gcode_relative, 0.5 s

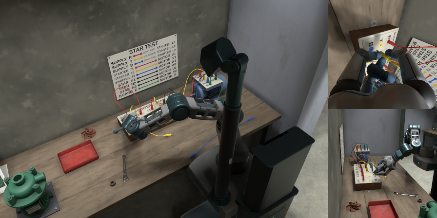R 589 286 885, 70 -25 -67, 43 -61 67, 0, tips 0 -16 157, 24 0 161, 0 -24 98, 0 0 150. Base. Camera -532 624 2006, 67 -32 -67, -49 -87 -7

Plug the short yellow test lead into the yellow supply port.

G91 G1 X15.9 Y-1.5 Z-5.2
